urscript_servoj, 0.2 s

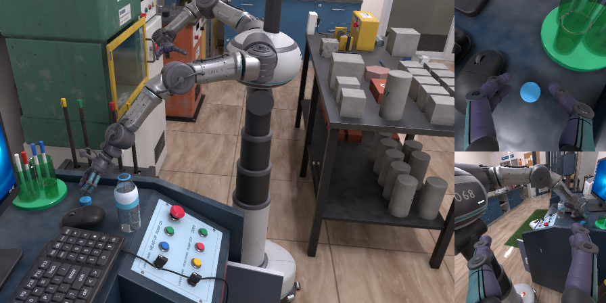R joints 116 40 32 88 29 -81 -34, 319 -99 1128, -33 94 -7, 94 33 -5, 83, tips 0 -50 96, 8 49 97, -8 49 97. L joints 92 19 -14 50 -49 -1 148, 488 424 912, 56 40 -73, 45 -88 -13, 40, tips 0 26 96, 8 -26 97, -8 -26 97. Torso joints 415. Camera 93 1337 1573, 1 -87 -50, -100 -3 4
servoj([2.0277, 0.6955, 0.5602, 1.5286, 0.5052, -1.4078, -0.5867]) # right
rq_move(0) # right
set_thumb([0.000, -0.050, 0.096]) # right
set_index([0.008, 0.049, 0.097]) # right
set_middle([-0.008, 0.049, 0.097]) # right
servoj([1.6058, 0.3305, -0.2469, 0.8699, -0.8526, -0.0186, 2.5882]) # left
rq_move(131) # left
set_thumb([0.000, 0.026, 0.096]) # left
set_index([0.008, -0.026, 0.097]) # left
set_middle([-0.008, -0.026, 0.097]) # left
set_torso([0.415])

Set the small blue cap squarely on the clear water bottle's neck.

servoj([1.5293, 0.3303, -0.2383, 0.8000, -0.8331, -0.0185, 2.5925]) # left
rq_move(138) # left
set_thumb([0.000, 0.027, 0.096]) # left
set_index([0.008, -0.025, 0.097]) # left
set_middle([-0.008, -0.025, 0.097]) # left
